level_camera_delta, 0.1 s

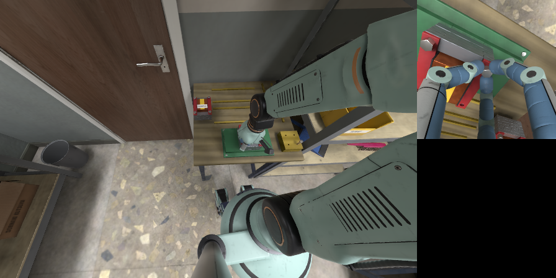R 155 548 234, -1 100 0, -100 -1 -1, 10, tips 0 -12 146, 11 6 146, -12 7 146. Base. Camera 1492, 0 91 42, 100 0 0

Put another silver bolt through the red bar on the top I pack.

R500495500500500500510t500494500i505503500m495503500 B500500500
